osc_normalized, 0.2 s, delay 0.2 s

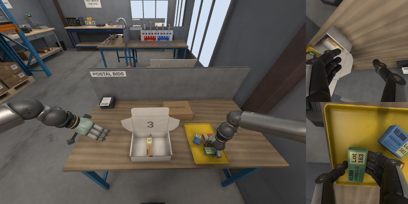R 448 -387 38, 0 0 -100, 99 13 0, 41, tips 0 -30 145, 23 32 146, 0 29 146, -23 26 146. L 495 280 216, 28 -42 -86, 64 75 -16, 79, tips 0 49 145, 23 -48 146, 0 -48 146, -23 -48 147. Base. Camera 139 -2 742, 75 -2 -67, -3 -100 0

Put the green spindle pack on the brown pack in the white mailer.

[-0.002, 0.182, 0.245, 0.047, -0.042, 0.223, 0.59, 0.000, 0.000, 0.000, 0.000, 0.000, 0.000, 0.000, 0.000, 0.000, 0.000, 0.000, 0.000, -0.002, 0.001, 0.001, 0.000, 0.000, 0.000, -0.26, 0.000, 0.000, 0.000, 0.000, 0.000, 0.000, 0.000, 0.000, 0.000, 0.000, 0.000, 0.000, 0.000, 0.000, 0.000]
